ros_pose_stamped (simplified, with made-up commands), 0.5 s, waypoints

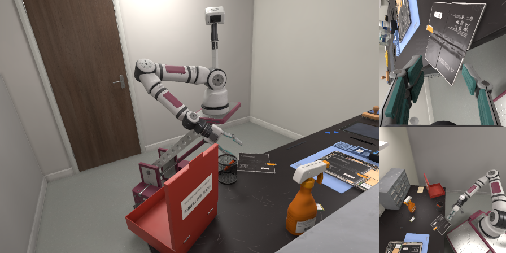R 412 -272 918, 80 22 -56, -46 -37 -80, 60. Camera 681 -1132 1413, -47 80 -38, 88 48 -8
pose: {position: {x: 0.4118, y: -0.2721, z: 0.9184}, orientation: {x: -0.761, y: 0.448, z: -0.328, w: 0.336}}
gripper: {position: 0.0598}

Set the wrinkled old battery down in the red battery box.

pose: {position: {x: 0.3880, y: -0.2730, z: 0.8944}, orientation: {x: -0.643, y: 0.500, z: -0.366, w: 0.451}}
